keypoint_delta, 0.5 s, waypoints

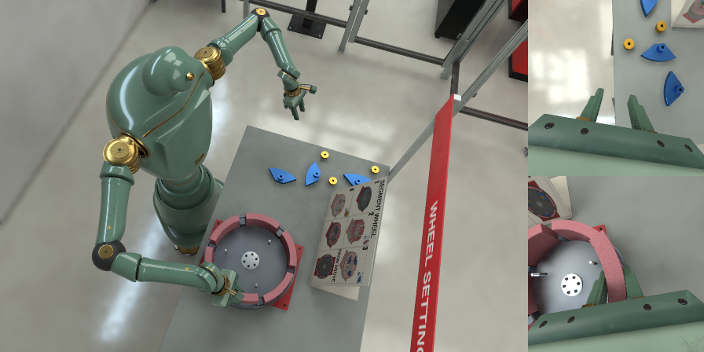R -3 1294 178, 46 88 -13, -28 1 -96, 27. L 235 1275 934, 33 93 -19, -51 0 -86, 44. Base. Camera 2307, 6 90 44, 100 -6 0

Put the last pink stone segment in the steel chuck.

R499520501493501475507501524 L500500501 B500500500
